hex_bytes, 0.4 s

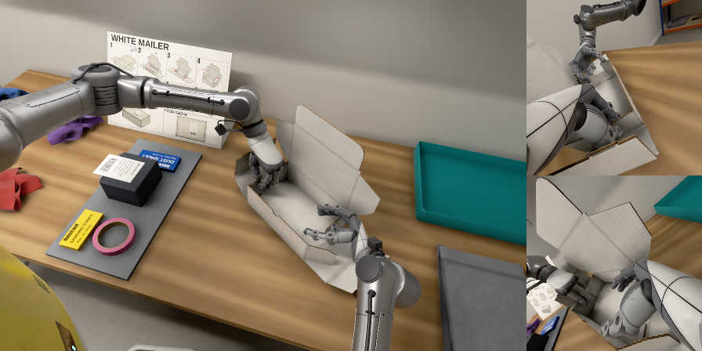R 150 665 433, -85 28 45, 51 22 83, 67, tips 12 10 134, 25 91 135, 6 96 135, -11 44 71. L 15 703 581, -9 100 -3, -70 -4 71, 0, tips 17 -42 133, 26 -55 135, 6 -56 135, -11 -47 60. Base. Camera 754, 2 76 65, 100 -3 0

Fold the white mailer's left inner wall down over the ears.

7FA7CC8208127FD7FC45B7F87C88018018478018018337FF80080080E800800800800800800FFF800800800800800800800800800800800800800800800
